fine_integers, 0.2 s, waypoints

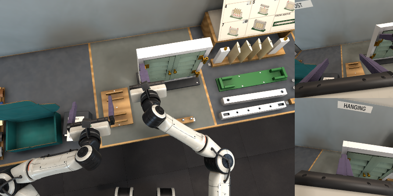R 719 15 282, 89 18 -43, 20 -98 0, 0. L 568 207 274, 83 16 -54, 20 -98 0, 128. Camera 335 -12 1081, 30 0 -95, 1 -100 0
71918,1466,28211,-25568,-2528,-16156,0,56831,20709,27395,-26659,-2681,-14563,12800

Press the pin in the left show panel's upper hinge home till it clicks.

71958,1378,27644,-25836,-2535,-15833,0,56958,20710,27313,-26668,-2679,-14539,12800
